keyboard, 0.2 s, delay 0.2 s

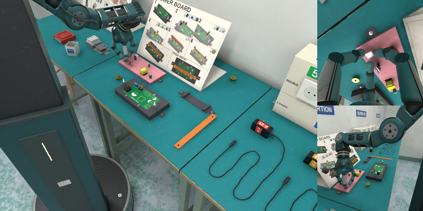R -172 714 1047, -1 100 0, 96 1 -29, 25, tips 0 -21 152, 18 10 153, -18 10 152. Base. Camera 754, -1 71 71, 100 2 0

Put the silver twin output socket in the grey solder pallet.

> f1
